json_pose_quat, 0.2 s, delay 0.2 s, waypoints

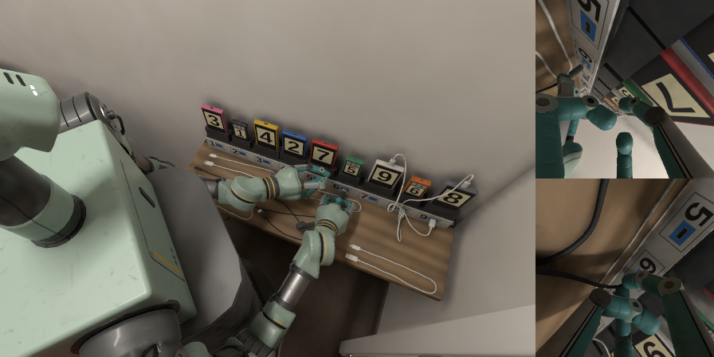R 531 29 830, 67 49 -55, 36 43 82, 12, tips 0 28 100, 7 1 141, -7 1 141. L 506 89 918, 97 -13 -20, 18 95 27, 10, tips 0 0 147, 16 -10 108, -17 -10 109. Base. Camera 206 -245 1705, 17 45 -88, 90 -44 -5
{"right": {"position": [0.531, 0.029, 0.830], "rotation": [0.240, 0.343, 0.812, 0.406], "gripper": 0.012, "thumb": [0.000, 0.028, 0.100], "index": [0.007, 0.001, 0.141], "middle": [-0.007, 0.001, 0.141]}, "left": {"position": [0.506, 0.089, 0.918], "rotation": [0.629, 0.156, 0.760, 0.047], "gripper": 0.010, "thumb": [0.000, 0.000, 0.147], "index": [0.016, -0.010, 0.108], "middle": [-0.017, -0.010, 0.109]}, "base": [0.000, 0.000, 0.000]}

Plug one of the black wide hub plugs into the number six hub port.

{"right": {"position": [0.539, 0.037, 0.831], "gripper": 0.010, "thumb": [0.000, 0.027, 0.100], "index": [-0.005, 0.000, 0.134], "middle": [0.006, -0.001, 0.134]}, "left": {"position": [0.506, 0.090, 0.918], "index": [0.016, -0.009, 0.109], "middle": [-0.017, -0.010, 0.108]}, "base": [0.000, 0.000, 0.001]}
